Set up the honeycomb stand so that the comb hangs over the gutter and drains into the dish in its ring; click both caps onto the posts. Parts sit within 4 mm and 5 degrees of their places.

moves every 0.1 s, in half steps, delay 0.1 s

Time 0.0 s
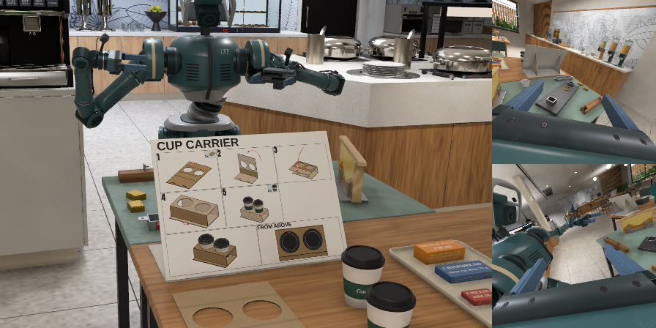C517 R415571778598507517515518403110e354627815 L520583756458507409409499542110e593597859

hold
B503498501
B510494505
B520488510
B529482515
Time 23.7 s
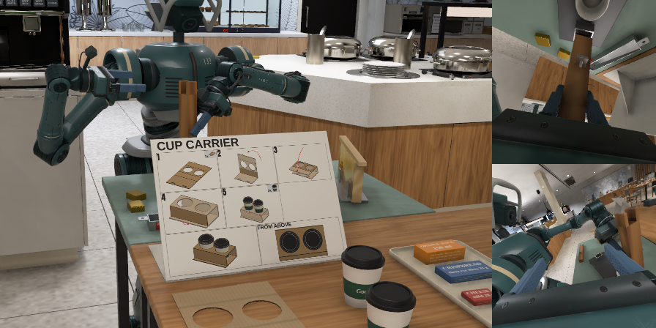C517 R426571668588507546545518412110e357627685 L462605643449571451569499428040e540582723

L498514492500498500500
hold
hold
hold
hold
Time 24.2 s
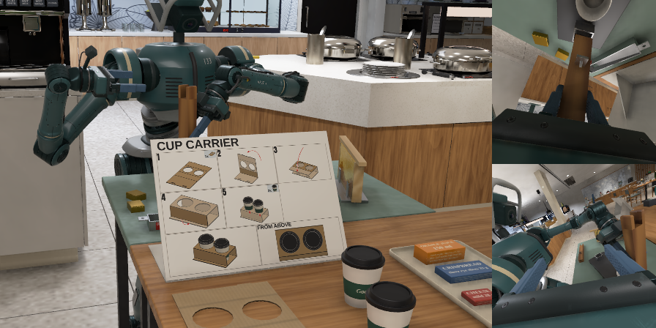C517 R426571668588507546545518412110e357627685 L461606642450571451570499428040e540582723

hold
L500498502502500500500
hold
L498496500
hold
L500498500
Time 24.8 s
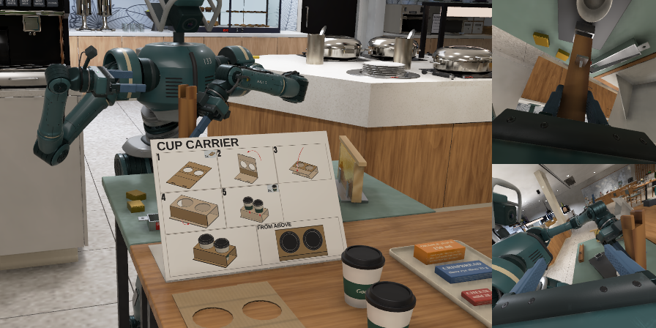C517 R426571668588507546545518412110e357627685 L461606642450572451570500428040e540582722

hold
L500504500498502502500
L500508500
L500510500
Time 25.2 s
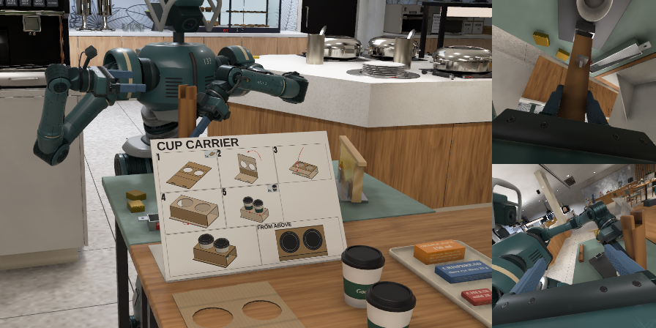C517 R426571668588507546545518412110e357627685 L461607642449571451569500428040e540583723

L498512502
L498512502
L500510500
L500510500
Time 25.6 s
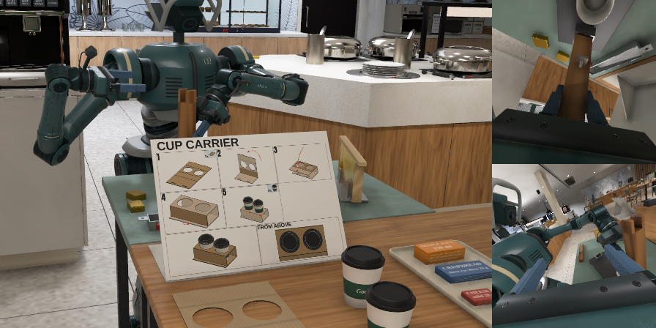C517 R426571668588507546545518412110e357627685 L461610642449571451569500428040e540584723

L500510500
L500510500
L500510500
L500510500
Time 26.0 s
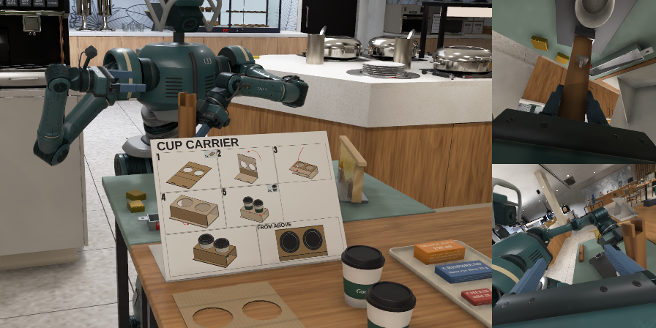C517 R426571668588507546545518412110e357627685 L461613642449571451569500428040e540586723

L500510500
L500510500
L500510500
L500510500
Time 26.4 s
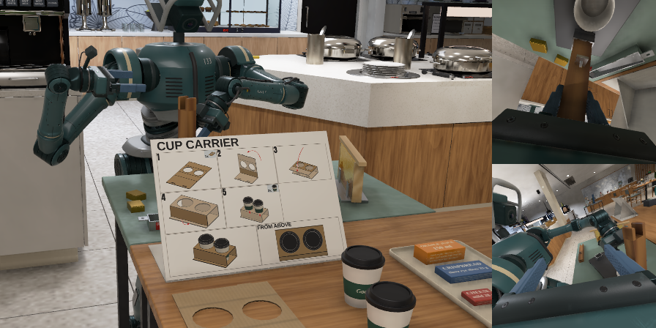C517 R426571668588507546545518412110e357627685 L461615642449571451569500428040e540587723

L500510500
L500510500
L500510500
L500506500
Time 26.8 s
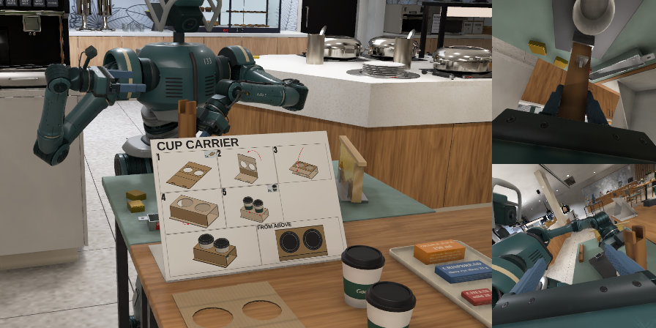C517 R426571668588507546545518412110e357627685 L461617642449571451569500428040e540588724

hold
L500504500
hold
L500506500500500500524
L500504500
L500498500
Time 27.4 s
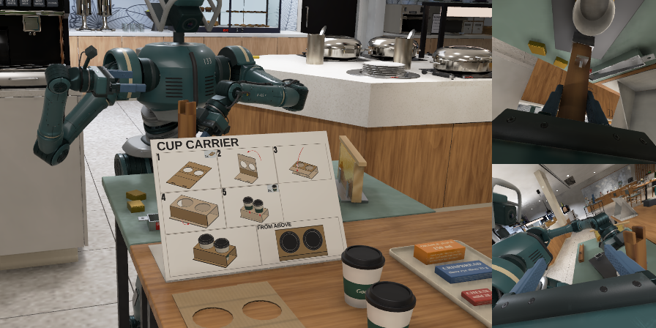C517 R426571668588507546545518412110e357627685 L461618642449571451569500428050e540589724

L500494500
hold
L500498498
hold
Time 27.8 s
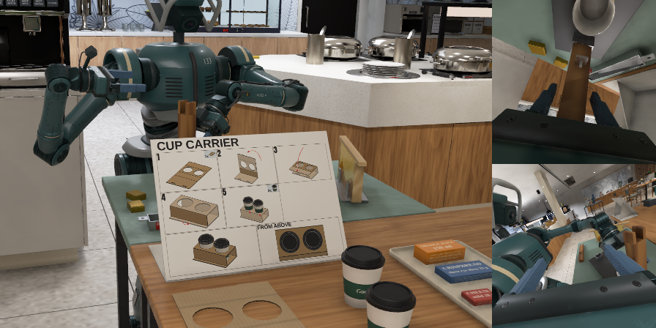C517 R426571668588507546545518412110e357627685 L461617642449571451569500428064e540588724

L500498500
hold
hold
L510486510
L525466525
